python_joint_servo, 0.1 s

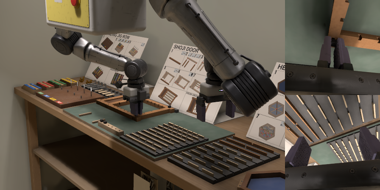R joints 14 47 -51 128 39 -95 -15, 303 -220 153, 0 0 -100, -96 26 0, 94. L joints 21 46 -69 111 36 -77 -28, 309 219 52, 0 0 -100, 100 0 0, 10. Torso joints 625. Base. Camera -652 -1125 581, 57 78 -27, 80 -59 -1
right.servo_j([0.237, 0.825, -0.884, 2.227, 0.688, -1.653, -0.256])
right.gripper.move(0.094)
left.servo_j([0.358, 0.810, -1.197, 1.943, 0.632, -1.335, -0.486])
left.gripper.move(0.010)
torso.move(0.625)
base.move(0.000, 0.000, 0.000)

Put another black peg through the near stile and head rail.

left.servo_j([0.353, 0.805, -1.200, 1.927, 0.626, -1.322, -0.490])
left.gripper.move(0.000)
